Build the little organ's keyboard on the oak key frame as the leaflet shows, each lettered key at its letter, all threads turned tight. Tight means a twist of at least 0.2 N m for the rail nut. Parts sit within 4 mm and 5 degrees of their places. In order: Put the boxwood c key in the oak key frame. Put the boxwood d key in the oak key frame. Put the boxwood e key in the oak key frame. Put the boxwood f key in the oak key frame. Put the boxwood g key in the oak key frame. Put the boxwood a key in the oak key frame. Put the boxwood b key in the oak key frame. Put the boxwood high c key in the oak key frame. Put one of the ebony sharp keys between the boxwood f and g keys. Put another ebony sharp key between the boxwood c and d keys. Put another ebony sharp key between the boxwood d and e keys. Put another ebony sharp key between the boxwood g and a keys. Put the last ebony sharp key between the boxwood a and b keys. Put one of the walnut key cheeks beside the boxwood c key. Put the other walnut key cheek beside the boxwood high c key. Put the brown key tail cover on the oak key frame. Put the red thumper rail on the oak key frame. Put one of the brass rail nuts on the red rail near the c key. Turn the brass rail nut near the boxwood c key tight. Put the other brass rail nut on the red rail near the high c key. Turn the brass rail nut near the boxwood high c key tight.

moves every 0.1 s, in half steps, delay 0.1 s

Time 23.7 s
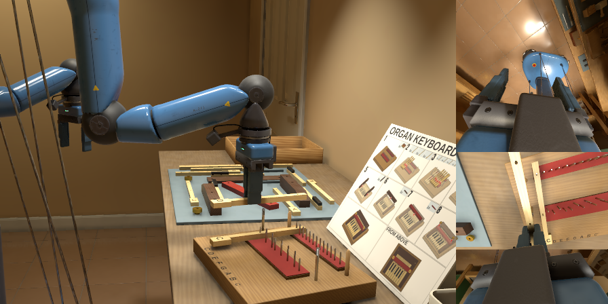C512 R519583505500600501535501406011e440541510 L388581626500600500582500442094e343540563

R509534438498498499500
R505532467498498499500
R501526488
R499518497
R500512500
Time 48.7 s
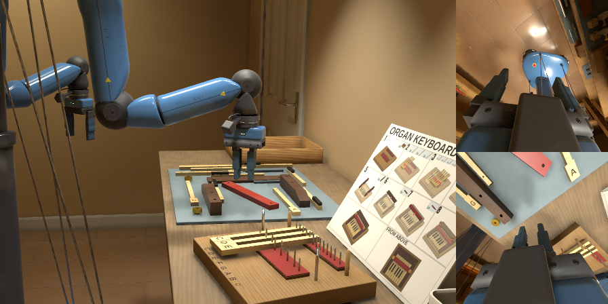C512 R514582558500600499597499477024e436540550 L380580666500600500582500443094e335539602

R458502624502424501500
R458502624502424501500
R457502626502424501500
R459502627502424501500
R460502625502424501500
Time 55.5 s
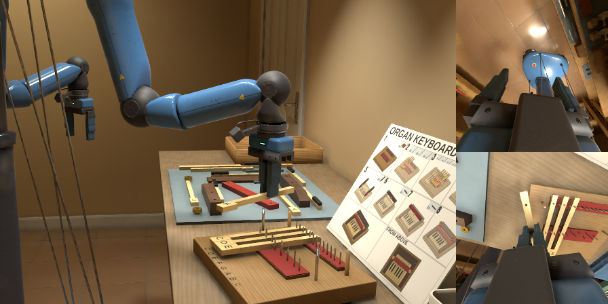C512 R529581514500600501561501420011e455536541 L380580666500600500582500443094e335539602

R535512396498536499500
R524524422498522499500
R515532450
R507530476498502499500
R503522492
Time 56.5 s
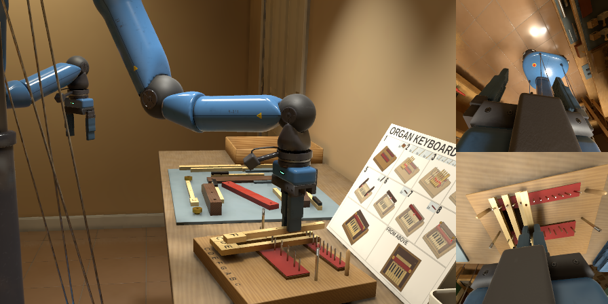C512 R537590489501600500537499407011e467529529 L380580666500600500582500443094e335539602

hold
hold
R498502499
R497506498
R496506499
R497506501
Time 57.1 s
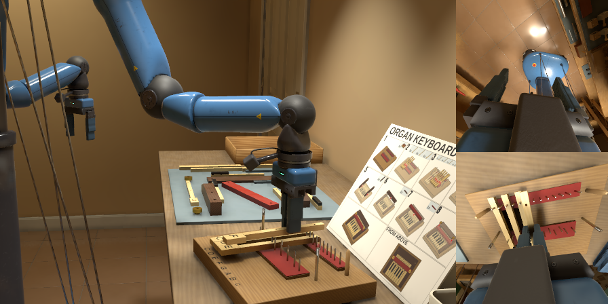C512 R537591489501600500537500407011e467529529 L380580666500600500582500443094e335539602

R500506500
R500508500
R500508500
R500508500
R500510500
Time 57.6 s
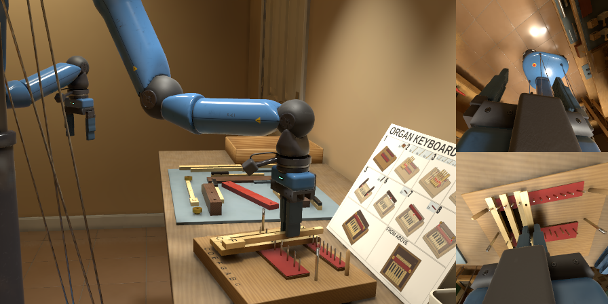C512 R537593489501600500537500407011e467529529 L380580666500600500582500443094e335539602

R500510500
R500508500
R500508500
R500510500
R500510500
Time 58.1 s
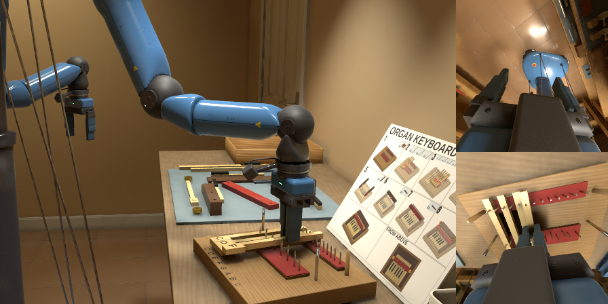C512 R537596489501600500537500407011e467529529 L380580666500600500582500443094e335539602

R500506500
hold
hold
R500502500500500500510
R500502500500500500507
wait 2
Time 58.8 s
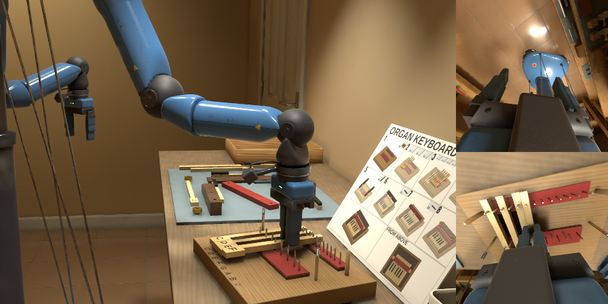C512 R537597489501600500537499407016e468529528 L380580666500600500582500443094e335539602

hold
hold
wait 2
R500486500500500500482
R499472502
R503466507
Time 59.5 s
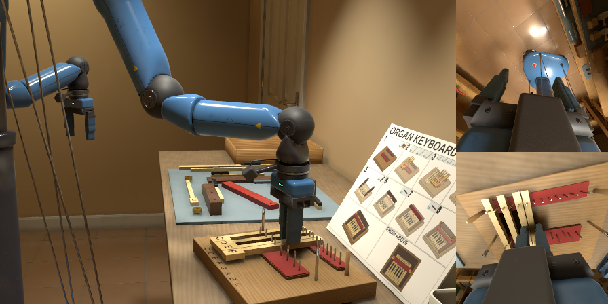C512 R537595489501600500537500407018e467529529 L380580666500600500582500443094e335539602

R507472515
R511488520
R510506521
R507518515
R502522504
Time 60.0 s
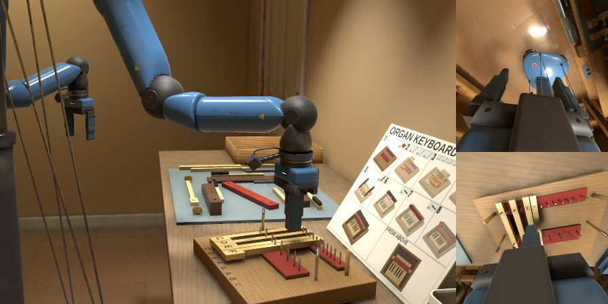C512 R539593494500600500537500407000e468530530 L380580666500600500582500443094e335539602

hold
R498502499
R500500500
hold
hold
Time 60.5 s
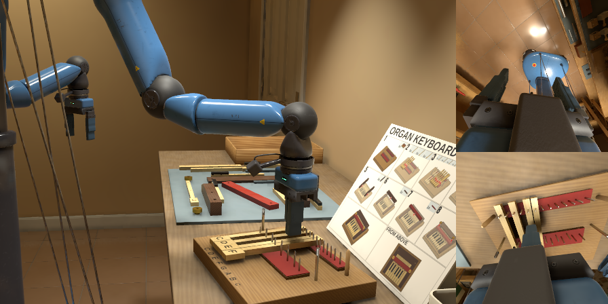C512 R539594493501600500537500407000e468530530 L380580666500600500582500443094e336539602

R500502500
R500506500
R500508500
R500508500
R500510500
R500510500
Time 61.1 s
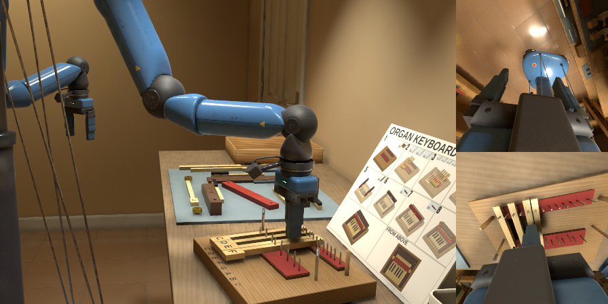C512 R539596493501600500537500407000e468529530 L380580666500600500582500443094e335539602

hold
hold
hold
hold
R500482500
R499462502500500500524
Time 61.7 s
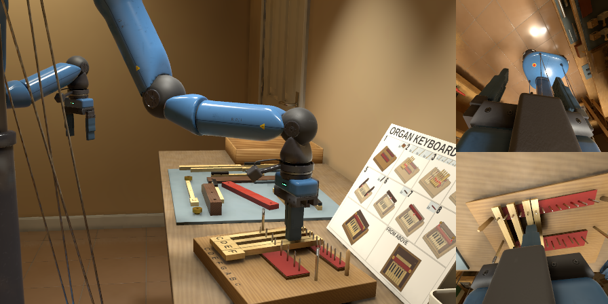C512 R539596493500600500537500407000e468529530 L380580666500600500582500443094e335539602

R496450509
R487448525
R473458554502494501500
R459470584502486501500
R453482604499478502500
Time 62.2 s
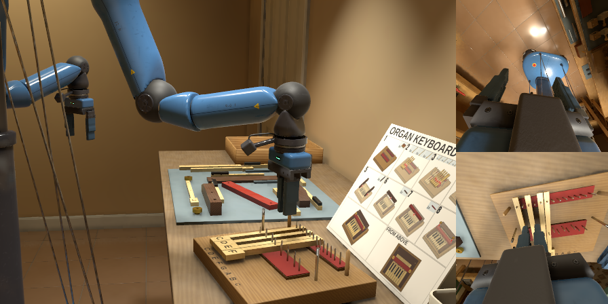C512 R535584502500600500540500408019e464532534 L380580666500600500582500443094e335539602

R452492612499470502500
R451500614502466501500
R451502614502462501500
R452502612502460501500
R453500614502458501500
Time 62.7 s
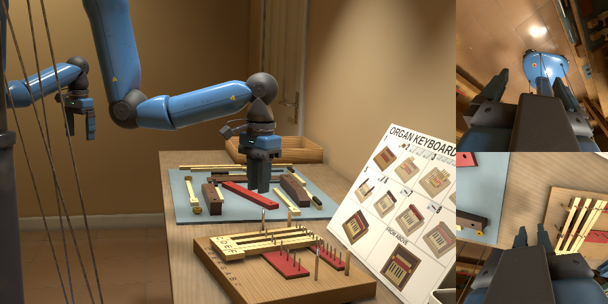C512 R521583533500600499566499425024e446539547 L380580666500600500582500443094e335539602

R452500615502458501500
R450502616502458501500
R449502613500458500500
R447502612501458498500
R446502611503460499500
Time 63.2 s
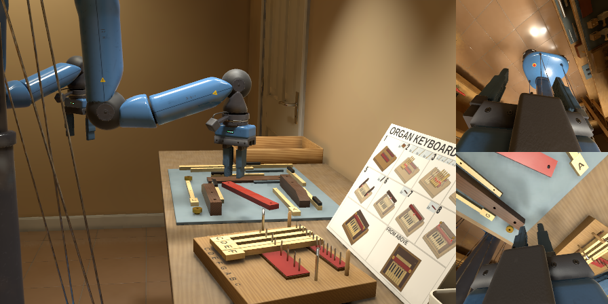C512 R507583564500600499590499456024e431540550 L380580666500600500582500443094e335539602

R444500610502460501500
R440500609502462501500
R436502607502462501500
R433502604502464501500
R433506602503466502500
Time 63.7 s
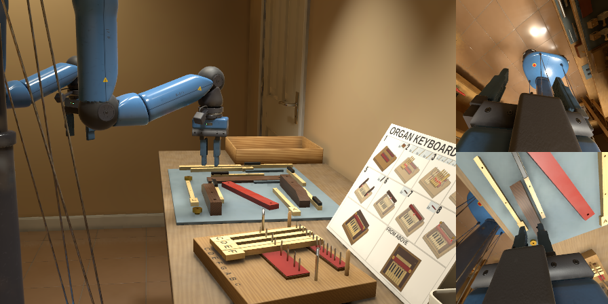C512 R491583594501600499600499492024e427540547 L380580666500600500582500443094e335539602

R436520589503470502500
R445536574502476501500
R464546546502484501500
R484548520502490501500
R493536507
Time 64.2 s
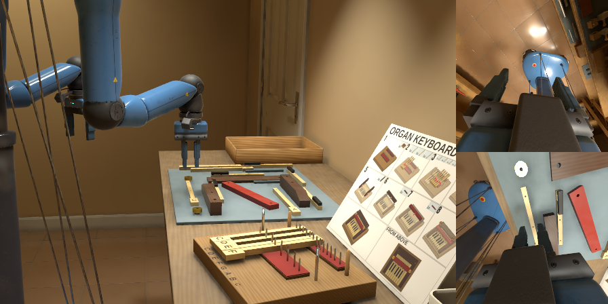C512 R477591612500600499599500514024e430540548 L380580666500600500582500443094e335539602

R499522502
R500510500
hold
hold
R500514500500498500500
